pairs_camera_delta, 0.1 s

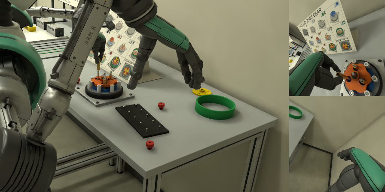R 34 -28 686, -7 91 41, 94 -8 32, 96, tips 15 -12 123, 21 106 124, 4 106 125, -13 107 122, -28 104 102. L -182 -145 1435, -6 90 44, -31 40 -86, 2, tips 16 -34 124, 17 -57 126, 6 -45 63, -10 -43 56, -22 -42 51. Base. Camera 1469, 7 -91 -41

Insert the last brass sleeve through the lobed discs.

R: position x=+0 y=+0 z=+0 | L: position x=-1 y=+4 z=+4 rotation rx=+0.1 ry=+0.0 rz=-0.1 grip=-1 thumb thumb_x=+1 thumb_y=-11 thumb_z=-3 index index_x=+1 index_y=+11 index_z=-4 middle middle_x=+0 middle_y=+1 middle_z=+0 ring ring_x=+0 ring_y=+1 ring_z=+0 little little_x=+0 little_y=+0 little_z=+0 | base forward=+0 left=+0 turn_left=+0.0
